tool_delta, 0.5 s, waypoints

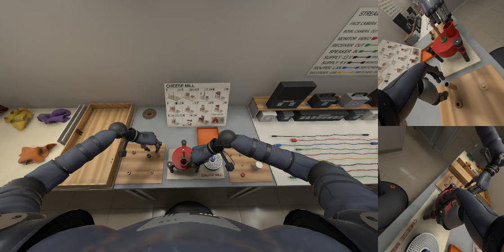R 48 639 225, -1 100 0, -99 -1 -17, 20, tips 10 30 124, 24 62 125, 7 68 126, -10 42 56, -22 42 51. L -202 663 319, 0 100 0, -98 0 -18, 29, tips 15 -24 124, 24 -69 125, 7 -69 125, -10 -40 66, -21 -39 60. Base. Head 0 54. Camera 1626, 0 81 58, 100 0 0

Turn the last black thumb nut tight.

R496499500500499505485t513524491i498490497m499485494r499501499l500500500 L499500500500500500501t500500500i500500500m500500500r500500501l501500500 B500500500
